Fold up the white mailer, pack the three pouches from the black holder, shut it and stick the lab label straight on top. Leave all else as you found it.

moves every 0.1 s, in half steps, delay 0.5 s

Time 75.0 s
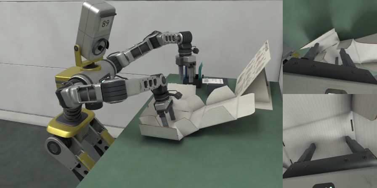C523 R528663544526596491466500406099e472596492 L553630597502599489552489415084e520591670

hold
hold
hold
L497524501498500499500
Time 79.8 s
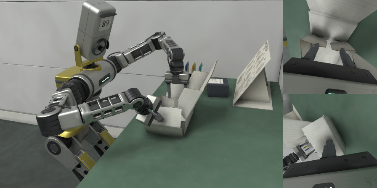C523 R515640517547571553452571448000e421611464 L539645581502600498594498467069e524588653

R506518502435480513523
R506524502451492515500
R510534507473498511491 L501526503
R514544512492500504475
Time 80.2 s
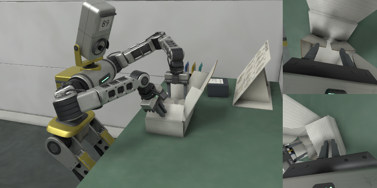C523 R519639526543587525458544420026e436600468 L539645581502600498594498467065e524588653

R509554504
R503554495
R501536496
hold
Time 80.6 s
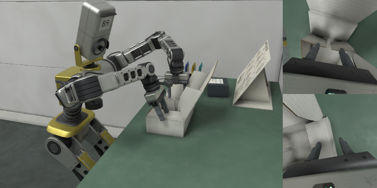C523 R520643528534593490466502406058e452588479 L539645581502600498594498467065e524588653

hold
hold
R502508494497500493492
R504510488495500487485
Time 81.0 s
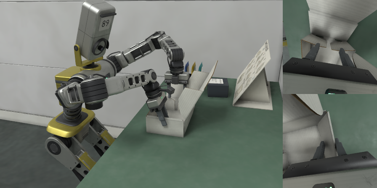C523 R521653528533594488466500406034e456591480 L539645581502600498594498467065e524588652

R505512486493500485500e489498495
R507518490493500485492 L501526506
R507526490
R506534495499500497491
